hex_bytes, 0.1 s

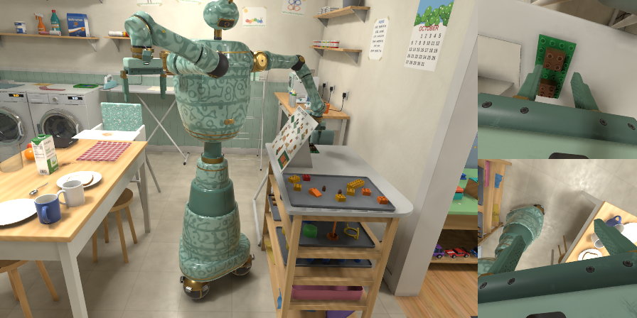R -297 187 977, 0 100 0, -79 0 -61, 110. L 488 554 1744, 0 100 2, 100 0 3, 46. Base. Camera 610, 2 37 93, 100 -5 0

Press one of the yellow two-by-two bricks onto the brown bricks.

80080080080080080000071E8907CA80080179D942800800800
